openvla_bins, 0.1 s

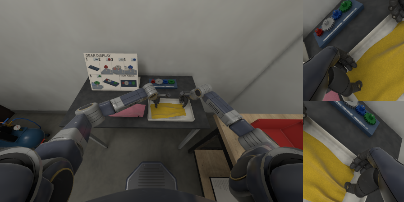R 234 20 767, -8 73 67, -13 -68 72, 35, tips 15 22 124, 21 71 126, 4 71 125, -13 72 122, -28 73 109. L 42 26 763, 6 74 67, -23 66 -71, 34, tips 15 -22 124, 21 -71 125, 4 -71 125, -12 -72 121, -28 -74 109. Base. Head 0 53. Camera 669, 0 -60 -80

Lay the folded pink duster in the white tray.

128 124 120 128 128 128 100 128 126 128 128 131 127 128 130 128 128 131 128 129 130 128 128 125 120 128 128 128 100 128 130 128 128 126 128 128 126 128 128 125 128 128 125 128 128 128 128 128 128
